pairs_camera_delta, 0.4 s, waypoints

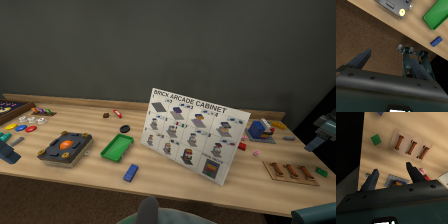R 587 129 456, 0 80 60, -90 27 -35, 76. L -435 116 268, 1 80 60, 99 -9 10, 110. Base. Camera 1355, 0 -80 -59

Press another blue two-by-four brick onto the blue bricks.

R: position x=+36 y=+65 z=-56 rotation rx=-0.5 ry=-14.1 rz=-10.4 grip=+2 | L: position x=+0 y=+0 z=+0
